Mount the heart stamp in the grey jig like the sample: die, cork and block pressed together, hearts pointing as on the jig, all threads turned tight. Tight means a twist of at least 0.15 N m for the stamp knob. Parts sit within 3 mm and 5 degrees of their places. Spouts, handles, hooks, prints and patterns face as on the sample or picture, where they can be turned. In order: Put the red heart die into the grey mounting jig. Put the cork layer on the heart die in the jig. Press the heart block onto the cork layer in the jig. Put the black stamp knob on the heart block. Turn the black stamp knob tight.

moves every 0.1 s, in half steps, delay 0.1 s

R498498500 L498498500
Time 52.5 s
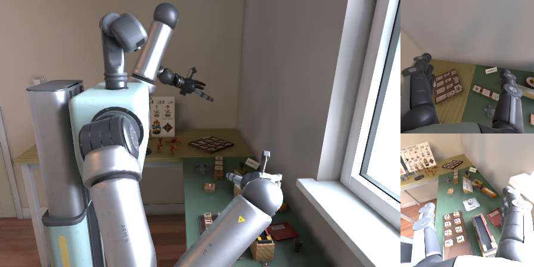C518 R543596432510532594599509486126t500425645i523574647m500574647r477574647e481609329 L507559598583540540533523408126t500576645i523426647m500426647r477426647e465475528

B500504501
B500513505
B500525510
B500538514
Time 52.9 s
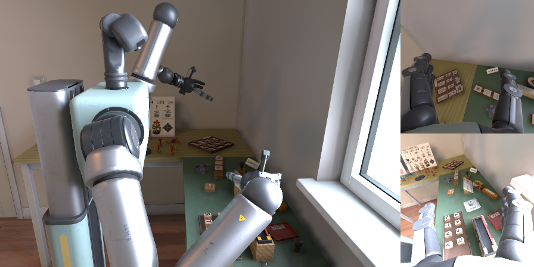C518 R543597437509532594599509488126t500425645i523574647m500574647r477574647e483609335 L504558603582540541534524409126t500576645i523426647m500426647r477426647e463475534

B499548517
R496498508 B499556520
B499561523
B498564524
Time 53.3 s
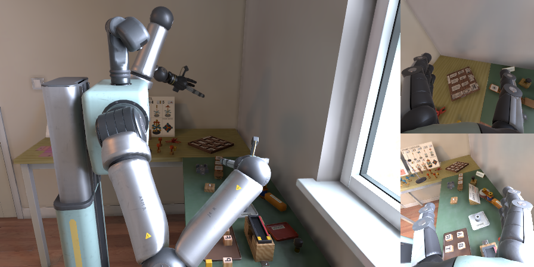C518 R539596469503532595599509494126t500425645i523574647m500574647r477574647e485609362 L491559633580540546540523411126t500576645i523426647m500426647r477426647e454475560

B498563524
B499560522
B499554520
B499546517
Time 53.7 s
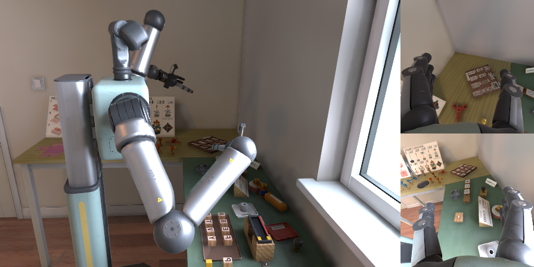C518 R533596503497533594600509500126t500425645i523574647m500574647r477574647e486609392 L473559663576540551545523414126t500576645i523426647m500426647r477426647e442475587

B499536514
B500524509
B500512505
hold
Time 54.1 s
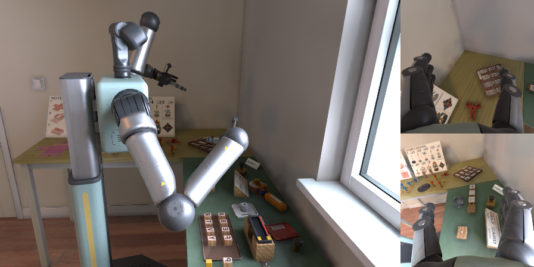C518 R529596518494533594600509503126t500425645i523574647m500574647r477574647e486609405 L465559676575540553548523415126t500576645i523426647m500426647r477426647e436475598

hold
L498498496
hold
hold
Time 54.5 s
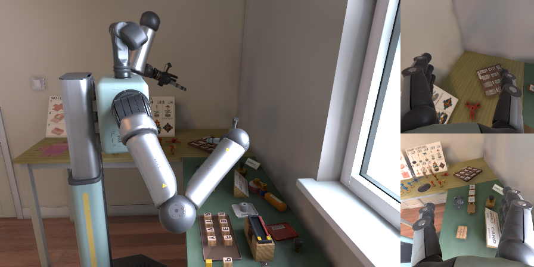C518 R529596517494532594600509503126t500425645i523574647m500574647r477574647e486609405 L466559674575540553548523415126t500576645i523426647m500426647r477426647e436475598

hold
hold
hold
hold
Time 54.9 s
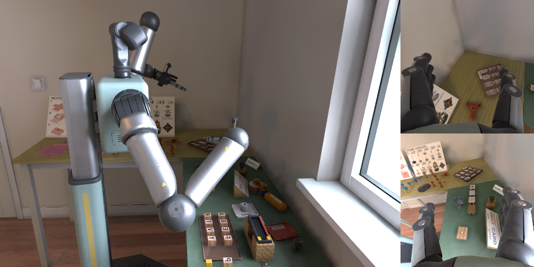C518 R529596517494532594600509503126t500425645i523574647m500574647r477574647e486609405 L465559675575540553548523415126t500576645i523426647m500426647r477426647e436475599

Ri500503499r500503499
Ri500512495r500512495
Ri500518491r500518491
Ri500518490r500518490
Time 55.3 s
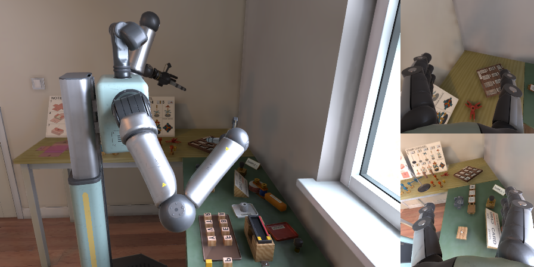C518 R529596517494532594600509503126t500425645i523584643m500574647r477584643e486609405 L465559675575540553548523415126t500576645i523426647m500426647r477426647e436475599

Ri500518487r500518487
Ri500513490r500513490
hold
Ri500504496r500504496
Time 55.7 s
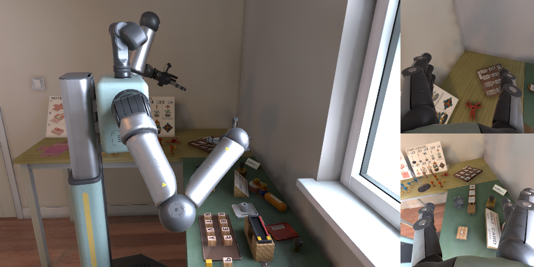C518 R529596517494532594600509503126t500424645i523600631m500574647r477600631e486609405 L465559675575540553548523415126t500576645i523426647m500426647r477426647e436475599

Rt500501500i500502498r500502498
R498500502500498496500t500504500m500496500
R498502508497496490500t500508500m500493500
R497510520495492474500t500510500m500490500
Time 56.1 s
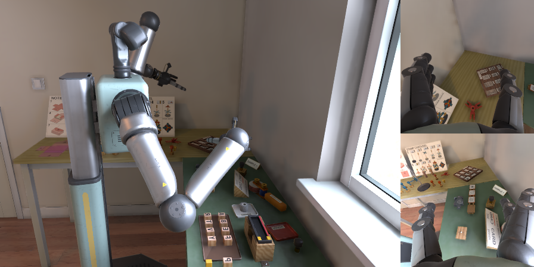C518 R529597518494533594600505505124t500428645i523600632m500570647r477600632e487608405 L465559675575540553548523415126t500576645i523426647m500426647r477426647e436475599

R498516534490484458500t500511500m500490500
R497522548487476445500t500509500m500489500e549480523
R497528556485472435500t500508500m500489500e555470523
R497530558484468431500t500506499m500489499
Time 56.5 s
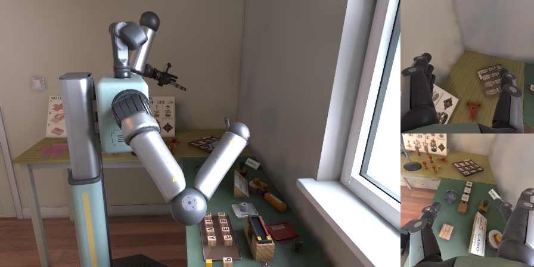C518 R529602528494545589592468522099t500440646i523600632m500557647r477600632e497604410 L465559675575540553548523415126t500576645i523426647m500426647r477426647e436475599

R497528558484464431500t500506499m500489499e561480551
R497530560482460431500t500506500m500489500e565468553
R497532560482458433500t500507500m500489500e561468559
R497530560483454435500t500508500m500494500e561460563
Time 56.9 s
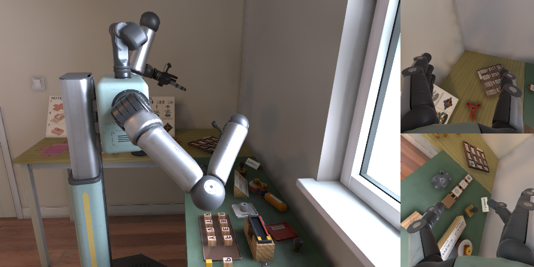C518 R529610541496559581555434551080t500446645i523600632m500544647r477600632e510599421 L465559675575540553548523415126t500576645i523426647m500426647r477426647e436475598

R495530560481452437500t500509500m500495500e558460569
R497530560481450439500t500509500m500495500e556450571
R497532560481446443500t500509500e550452575
R499530560481444445500t500509500e546446578
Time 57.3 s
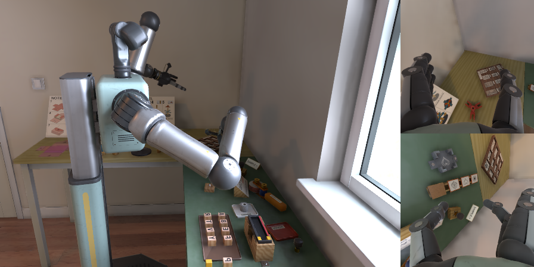C518 R529617554496572570499430572065t500455645i523600632m500538646r477600632e522589436 L465559675575540553548523415126t500576645i523426647m500426647r477426647e436475599

R497530560481442445500t500502500m500492499e541446586
R497530560481440449500m500499500e531454590
R495532560481438451500t500502499e525448595
R497530560480436455500t500506499m500495499e519438597
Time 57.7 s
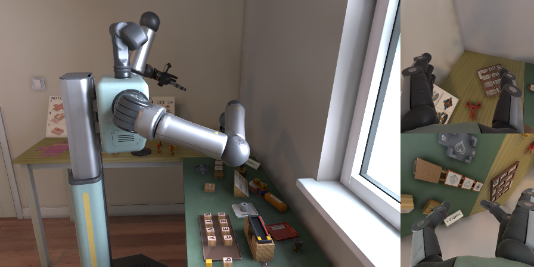C518 R529625568498582556443453567058t500458645i523600632m500534646r477600632e530577455 L465559675575540553548523415126t500576645i523426647m500426647r477426647e436475598

R499530558480436457500t500515498i500499500m500480496r500499500e509444600
R499528558480436461500t500502500i500504497m500502500r500504497
R497528556482436465500
R497524548484444471500i500504496r500504496
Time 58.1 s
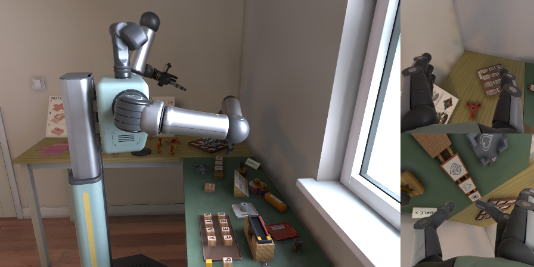C518 R529632581499591542408483534048t500465644i523600632m500530646r477600632e530567477 L465559675575540553548523415126t500576645i523426647m500426647r477426647e436475598

R498520538487454477500i500503497m500506501r500503497
R499512524491468484500i500503497r500503497
R499506512494482492500
R498502504498492496500
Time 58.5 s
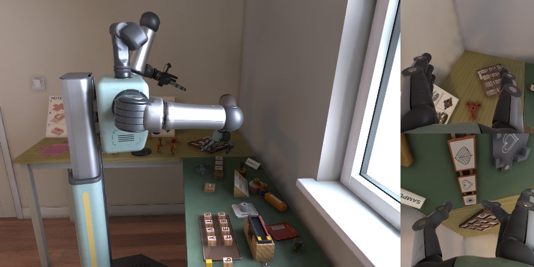C518 R529635587500594534401497510056t500463645i523600631m500536647r477600631e527563489 L465559675575540553548523415126t500576645i523426647m500426647r477426647e436475598

hold
hold
R498498498500500500500
hold
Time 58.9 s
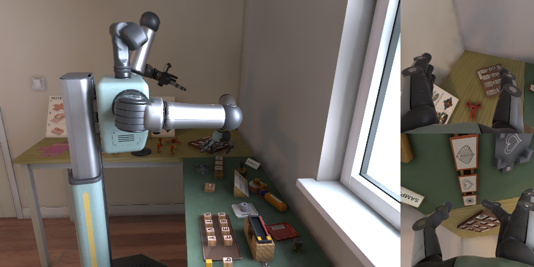C518 R529635588501594534400497509056t500462645i523600631m500536647r477600631e527562490 L465559675575540553548523415126t500576645i523426647m500426647r477426647e436475598

R496498498i500502498m500499500r500502498
R492504496500498500500t500504500i500501499m500493499r500501499
R490512497t500502500i500502498m500498500r500502498
R492524496500498500500t500506500i500502498m500493499r500502498
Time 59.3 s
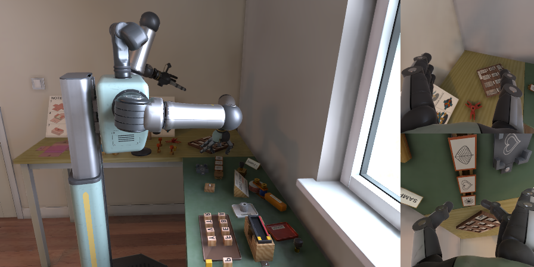C518 R528637588500594534400497508051t500464645i523599632m500532646r477599632e527563490 L465559675575540553548523415126t500576645i523426647m500426647r477426647e436475598

R494532498t500500501i500504496m500502500r500504496
R498536498t500499500
R498538498t500498500i500503498r500503498
R500534498
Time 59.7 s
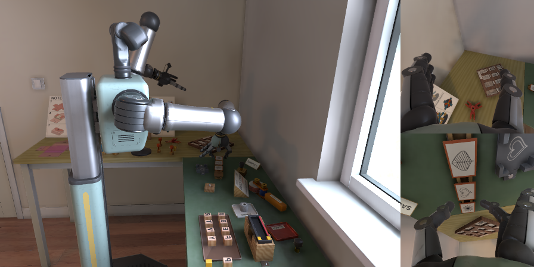C518 R528645588500594534400497507051t500465645i523600632m500533646r477600632e526568490 L465559675575540553548523415126t500576645i523426647m500426647r477426647e436475598

R498530496i500503497r500503497
R500522496
R500516498
R498510498
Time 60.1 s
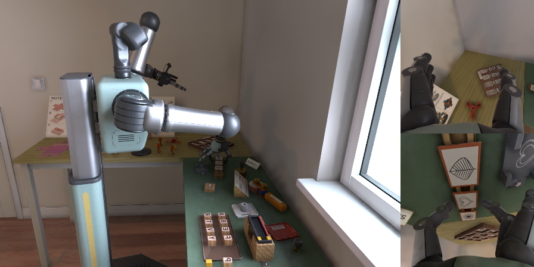C518 R528650588500594534400497507052t500464645i523602629m500534646r477602629e525571491 L465559675575540553548523415126t500576645i523426647m500426647r477426647e436475598

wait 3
R500498498
hold
R500500498
R502502498
hold
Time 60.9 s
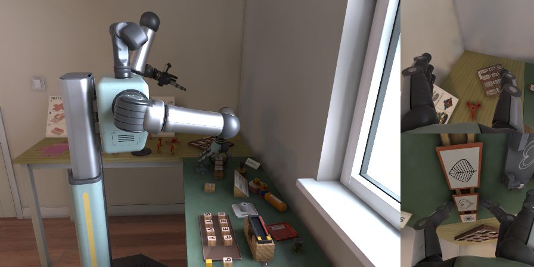C518 R528651588500594534400497507052t500464645i523603629m500534646r477603629e525571491 L465559675575540553548523415126t500576645i523426647m500426647r477426647e436475598

hold
R498498498
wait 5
R498496496
hold
hold
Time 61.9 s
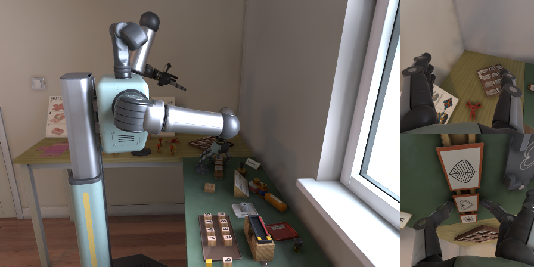C518 R528651588500594534400497507052t500464645i523603629m500534646r477603629e525571491 L465559675575540553548523415126t500576645i523426647m500426647r477426647e436475598

hold
R498500500t500503500m500498501
Rt500506500m500495501
Rt500509500m500491500
Rt500501500m500498500
R500498498t500505499i500498502m500493498r500498502
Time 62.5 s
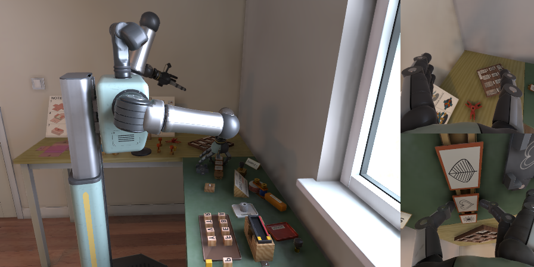C518 R528652588500594534400497507043t500469645i523603629m500529647r477603629e525571491 L465559675575540553548523415126t500576645i523426647m500426647r477426647e436475598

Rt500507498i500494505m500488497r500494505
R498490498t500510498m500486497
R498478498i500494505r500494505
R496462496500498500500t500510498i500494505m500487497r500494505
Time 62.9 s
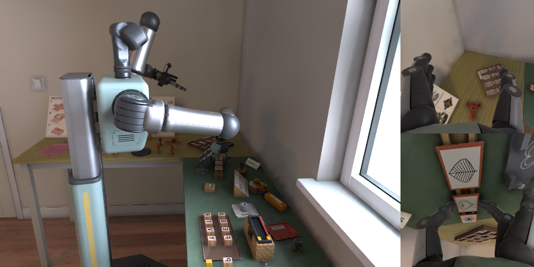C518 R528650588500594534400497507040t500470645i523598633m500528646r477598633e525570491 L465559675575540553548523415126t500576645i523426647m500426647r477426647e436475598

R491450490i500494505r500494505
R473448475500494500500i500493505r500493505
R450454461500490500500i500493504r500493504
R433474447500488500500
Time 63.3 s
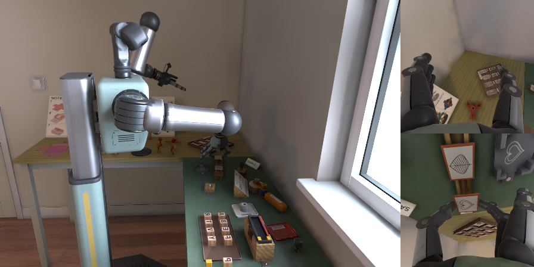C518 R524641585499594534400498504040t500470645i523591639m500528647r477591639e528566486 L465559675575540553548523415126t500576645i523426647m500426647r477426647e436475598

R425492440500486500500i500495503r500495503
R431506446500486502500i500493504r500493504e510500463
R444514457500488502500e509486474
R467512474500492500500e505488486
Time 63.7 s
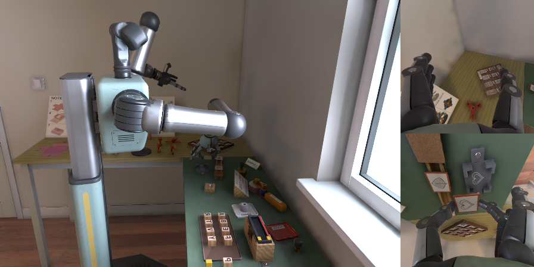C518 R509640574496594534400498494040t500470645i523583643m500528647r477583643e530566478 L465559675575540553548523415126t500576645i523426647m500426647r477426647e436475599

R483506487e502498494
R494502494
hold
hold
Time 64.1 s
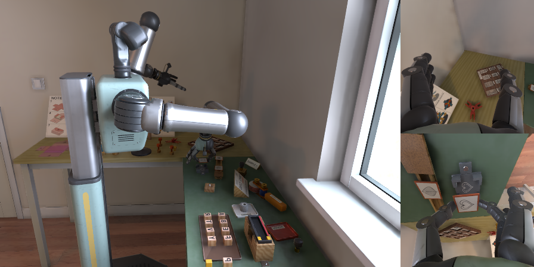C518 R505641571495594534400498492040t500470645i523581644m500528647r477581644e530566477 L465559675575540553548523415126t500576645i523426647m500426647r477426647e436475599

hold
R496502498
R494508498
R494520496
R498528496
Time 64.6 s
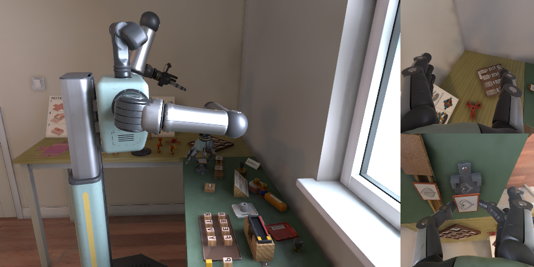C518 R505643571495594534400498492040t500470645i523581644m500528647r477581644e530567478 L465559675575540553548523415126t500576645i523426647m500426647r477426647e436475599

R498528498
R498526498
R498522498
R500518498
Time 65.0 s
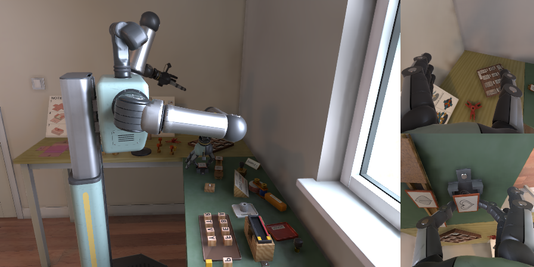C518 R505649571495594534400498492040t500470645i523581644m500528647r477581644e529571478 L465559675575540553548523415126t500576645i523426647m500426647r477426647e436475599

R500510498
R498504498
hold
hold
Rt500505499m500493499
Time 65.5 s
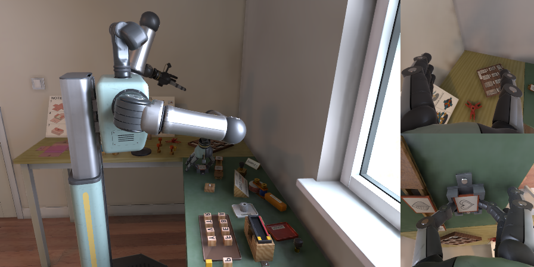C518 R505651571495594534400497492042t500469645i523581644m500529647r477581644e529572477 L465559675575540553548523415126t500576645i523426647m500426647r477426647e436475599

Rt500501500m500500501
R500502498t500499500m500501500
Rm500501500
R498502496t500499500m500501500
Rt500499500m500502500
Rt500495500i500501499m500506501r500501499
Rt500492500i500511493m500510501r500511493
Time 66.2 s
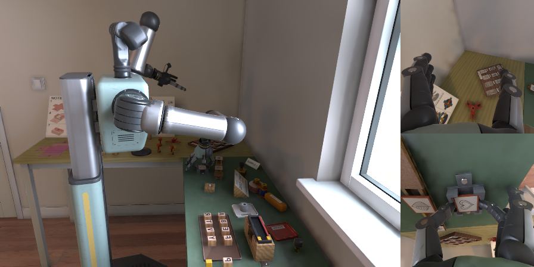C518 R505651571495594534400497492044t500467645i523580644m500529646r477580644e529572477 L465559675575540553548523415126t500576645i523426647m500426647r477426647e436475599

Ri500516490m500511501r500516490
Rt500496500m500511501
Rt500499500i500511492m500503500r500511492
Ri500508494m500498500r500508494
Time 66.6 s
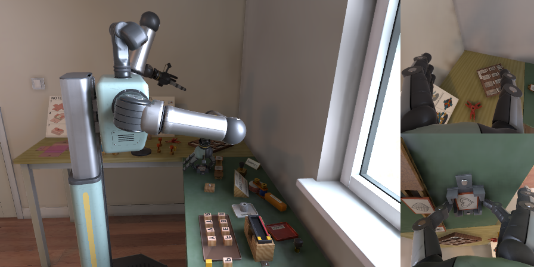C518 R505652571495594534400497492061t500461645i523596635m500540647r477596635e529572477 L465559675575540553548523415126t500576645i523426647m500426647r477426647e436475599

Ri500506495r500506495
hold
hold
Ri500501499r500501499
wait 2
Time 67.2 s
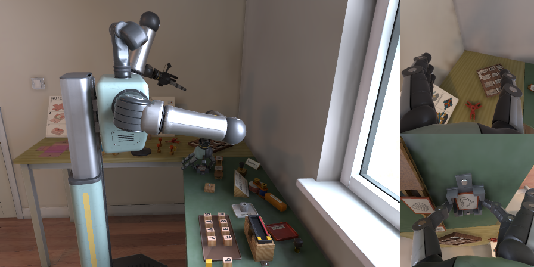C518 R505652571495594534400498492058t500462645i523602629m500537647r477602629e529572477 L465559675575540553548523415126t500576645i523426647m500426647r477426647e436475599

R500496498
R500494498
R498490498
R498484498
R500472498
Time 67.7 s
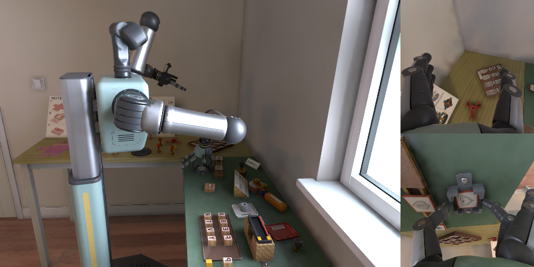C518 R505650571495594534400498492058t500462645i523602629m500537647r477602629e529571477 L465559675575540553548523415126t500576645i523426647m500426647r477426647e436475599

R502456496
R511450487500502500500
R527452475500506500500
R546462460500512502500
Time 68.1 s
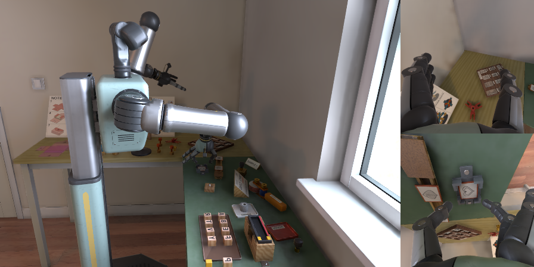C518 R508641569496594534400498494058t500462645i523602629m500537647r477602629e531566474 L465559675575540553548523415126t500576645i523426647m500426647r477426647e436475599

R565474446500516500500
R569488442500518500500
R563498447500516500500
R548502457500512500500e502496458
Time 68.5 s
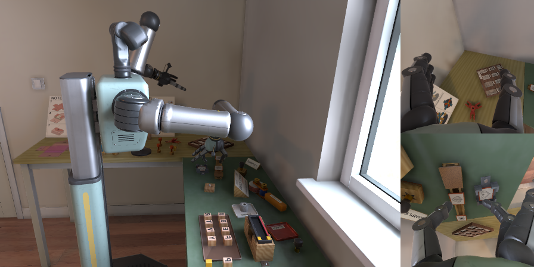C518 R522637557500594534400497506058t500462645i523602629m500537647r477602629e532564461 L465559675575540553548523415126t500576645i523426647m500426647r477426647e436475599

R531502472500508500500e501496474
R515500487e501494486
Re500500498
hold
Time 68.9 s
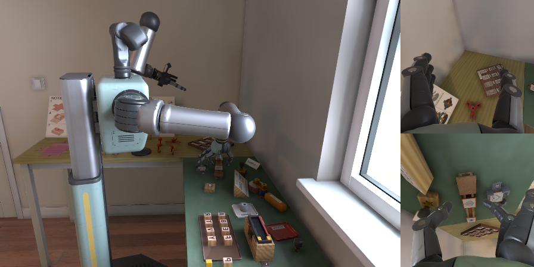C518 R526638554501594534401497510058t500462645i523602629m500537647r477602629e532563457 L465559675575540553548523415126t500576645i523426647m500426647r477426647e436475598

R498498498
hold
R496502498t500501500m500498500
R494508498500498500500t500505499i500498502m500493498r500498502
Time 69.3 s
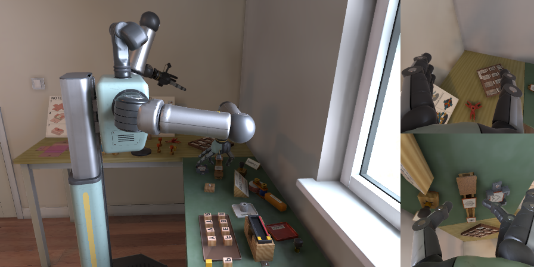C518 R526638554501594534401497510057t500462645i523602629m500537647r477602629e532563457 L465559675575540553548523415126t500576645i523426647m500426647r477426647e436475599

R492520498t500501500i500501500m500498500r500501500
R496532498t500503500i500499500m500496500r500499500
R498540498t500500501i500501499m500502500r500501499
R498540498t500500501m500501500
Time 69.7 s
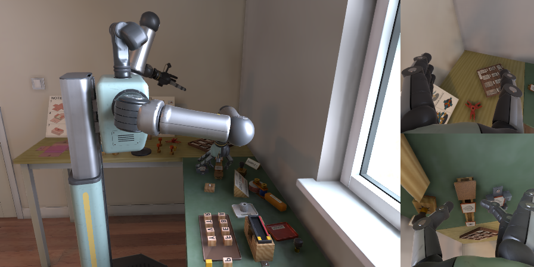C518 R526644554500594534400497509051t500464645i523600631m500533647r477600631e532567457 L465559675575540553548523415126t500576645i523426647m500426647r477426647e436475599

R498536496t500499500
R498528498i500503497r500503497
R498520498
R498510498
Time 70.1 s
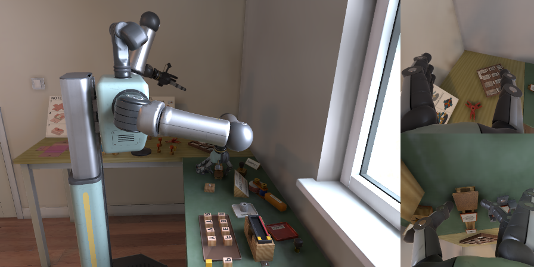C518 R525651554500594534400497509053t500463645i523601631m500534647r477601631e531571457 L465559675575540553548523415126t500576645i523426647m500426647r477426647e436475599

R500502498i500503497r500503497
R500500498
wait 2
Rt500502500i500502498m500498500r500502498
Rt500505500m500495500
Rt500509500m500491500
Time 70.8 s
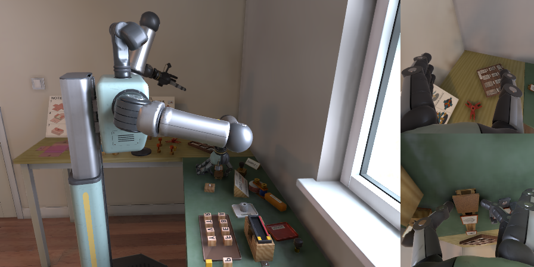C518 R525652554500594534400497509052t500464645i523600631m500533647r477600631e531571457 L465559675575540553548523415126t500576645i523426647m500426647r477426647e436475599

Rt500511500m500495500
Rt500505500m500495500
Rt500501499m500496499
Rt500503498i500501499m500489497r500501499
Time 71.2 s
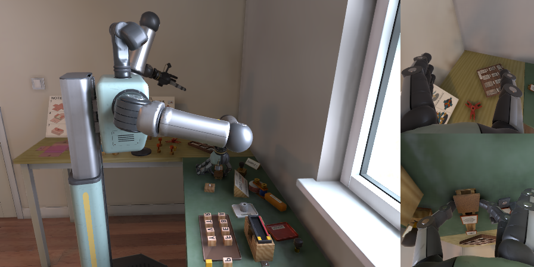C518 R525652554500594534400497509042t500470646i523600632m500530647r477600632e531571457 L465559675575540553548523415126t500576645i523426647m500426647r477426647e436475599

Rt500507498i500497502m500484496r500497502
R498498498t500509498i500494505m500486496r500494505
R498488498i500494505r500494505
R498476498t500510498i500496503r500496503
